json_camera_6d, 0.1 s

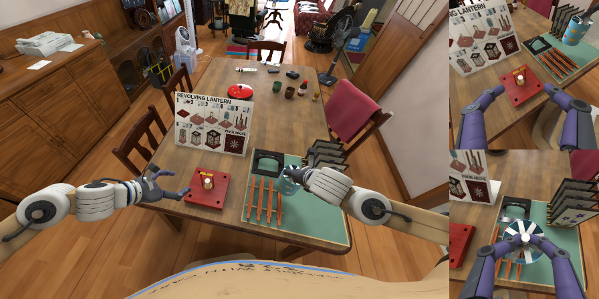R 256 81 618, 9 0 100, 99 10 -9, 6, tips 0 -10 145, 0 13 146. L -151 106 568, 52 -2 85, 72 54 -43, 67, tips 0 42 146, 0 -42 147. Base. Head -9 51. Camera 1505, 0 -63 -78
{"right": {"position": [0.256, 0.081, 0.618], "rotation": [0.095, -0.995, -0.010, 0.991, 0.096, -0.090], "gripper": 0.006, "thumb": [0.000, -0.010, 0.145], "index": [0.000, 0.013, 0.146]}, "left": {"position": [-0.151, 0.106, 0.568], "rotation": [0.449, -0.845, -0.292, 0.724, 0.535, -0.434], "gripper": 0.067, "thumb": [0.000, 0.042, 0.146], "index": [0.000, -0.042, 0.147]}, "base": [0.000, 0.000, 0.000], "head": [-0.158, 0.891]}

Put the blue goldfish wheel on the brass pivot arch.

{"right": {"position": [0.196, 0.068, 0.611], "rotation": [0.040, -0.999, 0.003, 0.999, 0.040, -0.035], "gripper": 0.000, "thumb": [0.000, 0.016, 0.129], "index": [0.000, -0.028, 0.118]}, "left": {"position": [-0.167, 0.117, 0.544], "rotation": [0.475, -0.806, -0.353, 0.648, 0.592, -0.479], "gripper": 0.068, "thumb": [0.000, 0.042, 0.146], "index": [0.000, -0.042, 0.147]}, "base": [0.000, 0.000, 0.000], "head": [-0.159, 0.892]}
